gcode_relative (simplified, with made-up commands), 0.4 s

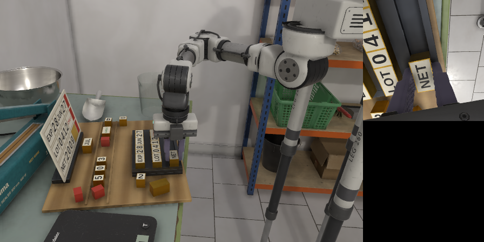R 579 35 49, 1 -1 -100, -100 1 -1, 24. Base. Camera 669 707 521, -14 -87 -47, -99 14 3

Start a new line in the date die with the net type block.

G91 G1 X-0.4 Y1.0 Z-2.6 A0.0 B0.0 C0.0 S36.3
